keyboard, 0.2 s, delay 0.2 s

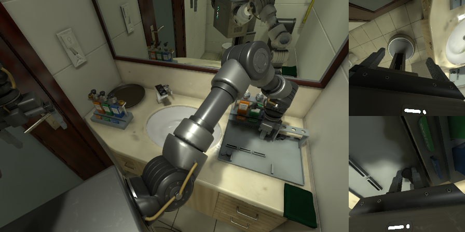R 373 666 498, 0 100 0, 62 0 79, 25. L -425 347 305, 0 100 0, 84 0 55, 110. Base. Camera 690, -6 71 70, 100 9 0

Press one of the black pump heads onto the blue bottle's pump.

R> d3 r35 w6 e9 x9
